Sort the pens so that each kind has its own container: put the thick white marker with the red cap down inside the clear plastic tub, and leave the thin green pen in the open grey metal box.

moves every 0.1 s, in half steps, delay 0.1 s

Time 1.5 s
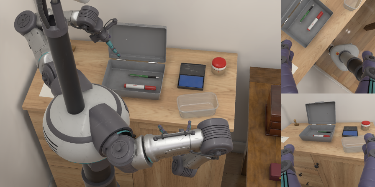C551 R513816472489515598599505510083t500450596i508549597m492549597e535757421 L462789541537591517542500409083t500550596i508451597m492451597e395767546

hold
R500504500 L500504500
R500516500e500518500 L500518500e500518500
R500534500e500534500 L500534500e500534500
R500546500e501546502 L500544500e500546500
R500552500e501554502 L500552500e500550500
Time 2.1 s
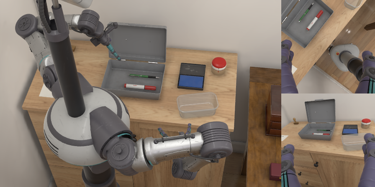C551 R513821472489515598599505510083t500450596i508549597m492549597e536761421 L462795541537591517542500409083t500550596i508451597m492451597e395771546

R500550500e501550502 L499550498e500548500
R500544500e500544500 L499544498e500544500
R499542498e500542500 L500542500e500542500
R499538498e499540498 L500538500e500540500
R500528500e498528497 L500528500e503532501
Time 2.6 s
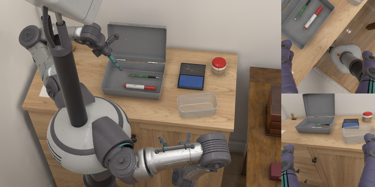C551 R513834472489515598599505510083t500450596i508549597m492549597e536775421 L462808541537591516542499409083t500550596i508451597m492451597e395783546

R500512500
hold
hold
hold
hold
L510520513502506499500t500498500i500502500m500502500
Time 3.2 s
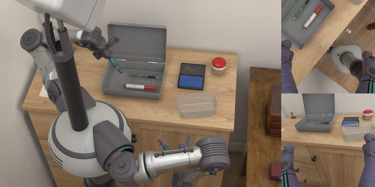C551 R513837472489515598599505510083t500450596i508549597m492549597e536778420 L462810541537591517542500409083t500550596i508451597m492451597e395787546

L521542527502514496500t500495500i500505500m500505500
L529560541502522496500t500492500i500508500m500508500
L536572548503528493500t500490500i500510500m500510500
L537576550505532492500t500489500i500511500m500511500
L536574548505534492500t500491500i500511500m500511500e523486512
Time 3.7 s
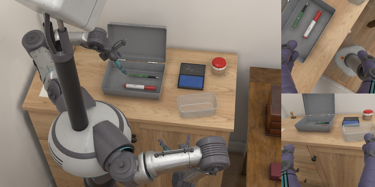C551 R513837472489515598599505510083t500450596i508549597m492549597e536778420 L469822549542590512527500404072t500542596i508459597m492459597e395790547

L536574548505534492500t500493500i500511500m500511500e537476515
L539574549505534492500t500495500i500511500m500511500e552476520
L539574549505534492500t500495500i500511500m500511500e569478521
L539574549505532492500t500494500i500505500m500505500e575494520
L534564545505524492500t500493500i500505500m500505500e563520516
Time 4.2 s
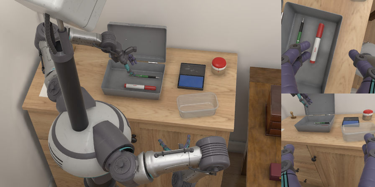C551 R513837472489515598599505510083t500450596i508549597m492549597e536778420 L479843562550587500496503400046t500532596i508474597m492474597e407784551

L525550534504516495500t500492500e548528511
L513528518502510499500t500499499i500505499m500505499
Lt500486496i500514496m500514496
Lt500498500i500501500m500501500
Lt500492499i500503500m500503500
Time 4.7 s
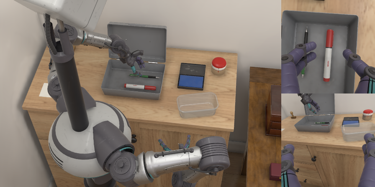C551 R513837472489515598599505510083t500450596i508549597m492549597e535778420 L484853570552585495483505402030t500523596i508482596m492482596e418788553

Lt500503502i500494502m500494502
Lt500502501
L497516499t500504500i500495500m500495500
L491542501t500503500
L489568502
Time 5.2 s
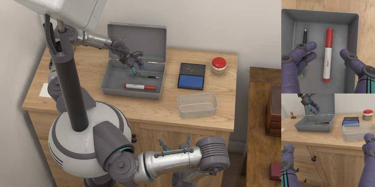C551 R513837472489515598599505510083t500450596i508549597m492549597e535778420 L484856570552585495483505402030t500521596i508480597m492480597e418789554

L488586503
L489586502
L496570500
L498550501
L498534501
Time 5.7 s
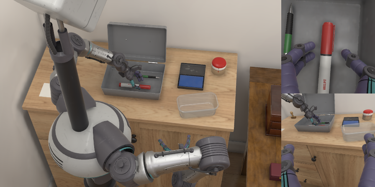C551 R513837472489515598599505510083t500450596i508549597m492549597e535778420 L482876570552585495482505402032t500522596i508479596m492479596e423801553

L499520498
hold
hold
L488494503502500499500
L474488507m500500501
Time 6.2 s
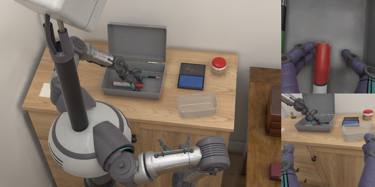C551 R513837472489515598599505510083t500450596i508549597m492549597e535778420 L481880570552585496482506402033t500522596i508479596m492478596e424805552

L456490512503500498500
L442496516507500496500
L442500516507500496500
L452500513
L467504508503500501500e475508494
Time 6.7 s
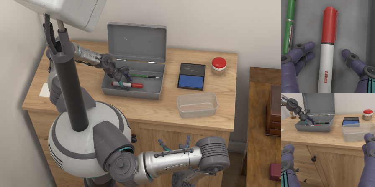C551 R513837472489515598599505510083t500450596i508549597m492549597e535778420 L469878574555584499483511402033t500522596i508479596m492478597e413803552

L483510503e484512493
L492508502502498499500
hold
hold
hold
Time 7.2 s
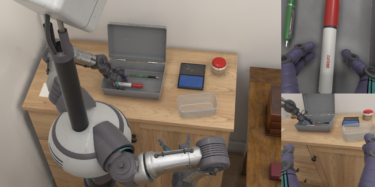C551 R513837472489515598599505510083t500450596i508549597m492549597e535778420 L465879575555584501484512402033t500523596i508479596m492478597e409805551

Lt500496500i500503500m500504499
Lt500495500i500505500m500506499
Lt500495500m500506500
Lt500495500i500504500m500505500
Lt500495500i500504500m500504500
Lt500495500i500504500m500505500
Lt500495500i500504500m500505500
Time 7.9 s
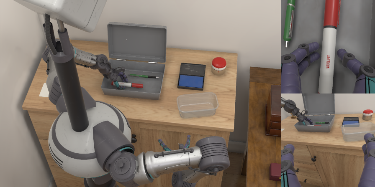C551 R513837472489515598599505510083t500450596i508549597m492549597e535778420 L465880575555584501484512402020t500516596i508484596m492485597e409805551

Lt500495500i500504500m500505500
Lt500495500i500504500m500505500
Lt500500499i500504501m500501500
Lt500494497i500503499m500505498
Lt500483491i500511495m500513494
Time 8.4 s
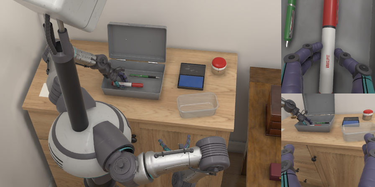C551 R513837472489515598599505510083t500450596i508549597m492549597e535778420 L465879575555584501484512402014t500513597i508488597m492488598e409805551

Lt500475485i500517491m500520490
Lt500474484i500519490m500521489
L500490500t500478487i500516492m500520490
L500474500t500483491i500513494m500516492
L500454500
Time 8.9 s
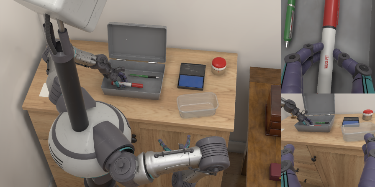C551 R513837472489515598599505510083t500450596i508549597m492549597e535778420 L465879575555584501484512402010t500510595i508489596m492488597e409805551

L500434500m500516493
L509420495496496500500
L524412490488490500500
L546420484484484500500
L568440478481480500500
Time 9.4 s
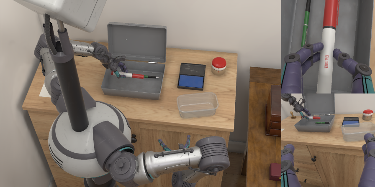C551 R513837472489515598599505510083t500450596i508549597m492549597e535778420 L468861574555584500487508401010t500510595i508489596m492488597e403796550

L586462472479480501500
L593478468478478502500
L594488467477478500500
L594494467477478500500
L596496465477476500500
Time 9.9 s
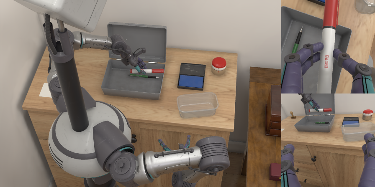C551 R513837472489515598599505510083t500450596i508549597m492549597e535778420 L490851566555583494506489401010t500510595i508489596m492488597e417794553

L597494467477476500500
L595494468478478499500
L594494467479478501500
L594494467479478501500
L594494467481480500500
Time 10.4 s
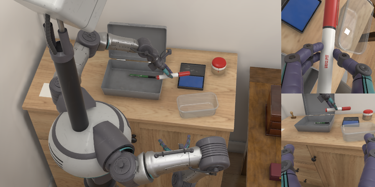C551 R513837472489515598599505510083t500450596i508549597m492549597e535778420 L516850557556582488526469409010t500510595i508489596m492488597e441796551

L586496469483482499500
L571496474486486499500
L546496484491492501500
L519498493
hold
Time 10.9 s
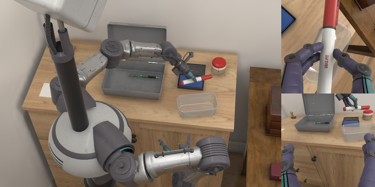C551 R513837472489515598599505510083t500450596i508549597m492549597e535778420 L537849550558580485539457419010t500510595i508489596m492488597e460800541

hold
Lt500484492i500514493m500517492
hold
L499508491
L500522472
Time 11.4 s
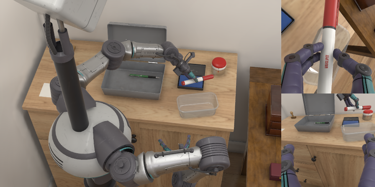C551 R513837472489515598599505510083t500450596i508549597m492549597e535778420 L537849550558580485539457419010t500510595i508489596m492489597e461800541

L498538454499502498500
L498550443
L499560447501502497500
L500572461501502497500
L499570475
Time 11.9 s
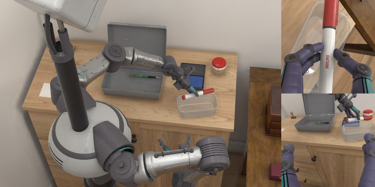C551 R513837472489515598599505510083t500450596i508549597m492549597e535778420 L537860539559579484537456418010t500511596i508490596m492489597e461804540

L498556489500502500500
L499540498
L500530500
L500524500
L500518500
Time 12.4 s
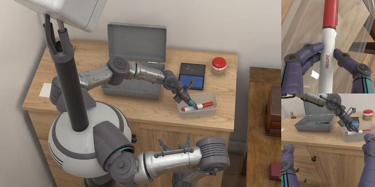C551 R513837472489515598599505510083t500450596i508549597m492549597e535778420 L537874536559579483536456418010t500511596i508490596m492489596e463814533

L498510501
hold
hold
hold
Lt500491496i500507497m500508497
Lt500499500i500501500m500501500
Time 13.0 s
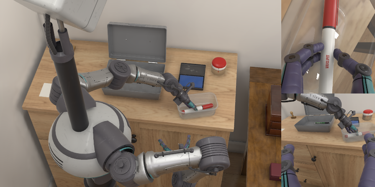C551 R513837472489515598599505510083t500450596i508549597m492549597e535778420 L537877536559579483536456418010t500511596i508490596m492489596e464816532

Lt500501500i500499500m500499500
hold
Lt500500499i500499500m500499500
Lt500501500i500499500m500499500
Lt500502500i500497500m500497500
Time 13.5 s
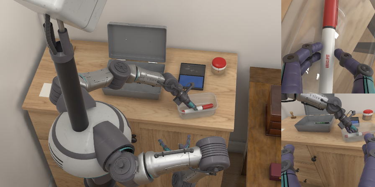C551 R513837472489515598599505510083t500450596i508549597m492549597e535778420 L537877536559579483536456418015t500513596i508488596m492487597e464816532

Lt500502500i500498500m500498500
hold
hold
L500492500
L500480500
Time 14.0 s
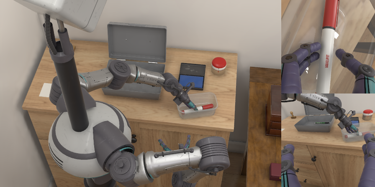C551 R513837472489515598599505510083t500450596i508549597m492549597e535778420 L537877536559579483536456418019t500515596i508486596m492484597e464816532

L502458499
L500432500
L500426500
L499438498t500501500
L499458498i500499500
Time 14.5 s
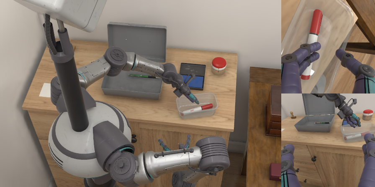C551 R513837472489515598599505510083t500450596i508549597m492549597e535778420 L537862536559579484536456418019t500515596i508486596m492484597e462806538

hold
L500494500
hold
L500500500
L490488495505496501500t500504500i500496501m500497500
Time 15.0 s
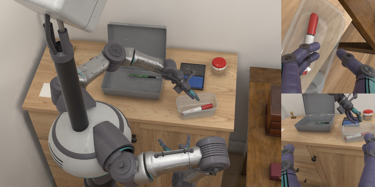C551 R513837472489515598599505510083t500450596i508549597m492549597e535778420 L537859536559579483536456418020t500516596i508485596m492484597e461802540

L468468486513490502500t500507500i500493501m500493500
L451456481518486503500t500510500i500490500m500490500
L445454479520484506500t500511500i500488500m500488500
L448456480522484505500t500512500i500488500m500488500
L451456481521484504500t500512500i500487500m500488500
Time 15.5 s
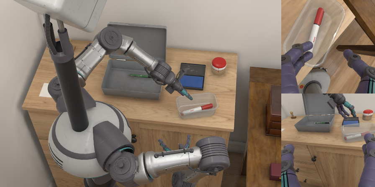C551 R513837472489515598599505510083t500450596i508549597m492549597e535778420 L527850532557582501546470416041t500527596i508474597m492474597e459784542

L456456482517486501500t500512500i500488500m500488500
L472472489510492501500t500512500i500488500m500488500
L490490495t500512500i500488500m500488500
Lt500509500i500489499m500489499
Lt500507499
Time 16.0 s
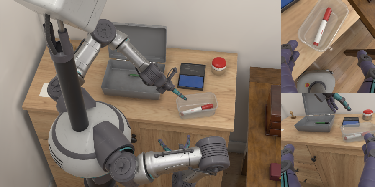C551 R513837472489515598599505510083t500450596i508549597m492549597e535778420 L519842529555582515553479418078t500545596i508456597m492456597e454776544

Lt500504500
Li500499500
hold
hold
hold
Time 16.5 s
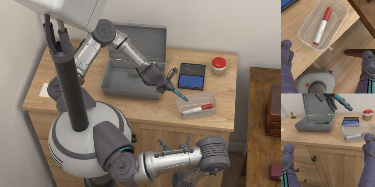C551 R513837472489515598599505510083t500450596i508549597m492549597e535778420 L519842529555582514553479418083t500550596i508451597m492451597e454776544

hold
hold
hold
hold
hold
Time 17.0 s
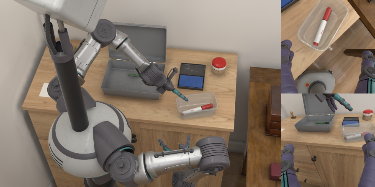C551 R513837472489515598599505510083t500450596i508549597m492549597e535778420 L519843529555582514553479418083t500550596i508451597m492451597e454776544

hold
hold
hold
hold
hold
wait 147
done
